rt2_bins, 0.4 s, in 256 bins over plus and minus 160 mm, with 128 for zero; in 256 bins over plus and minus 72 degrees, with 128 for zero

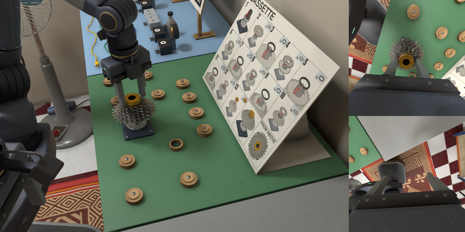R 373 -297 246, 0 0 -100, 0 -100 0, 110. L 412 189 110, 0 0 -100, 75 66 0, 48. Base. Camera 634 -540 665, -12 76 -64, 99 10 -7

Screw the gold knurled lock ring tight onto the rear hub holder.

0 128 128 128 128 128 128 0 128 128 128 127 128 128 236 128 128 128
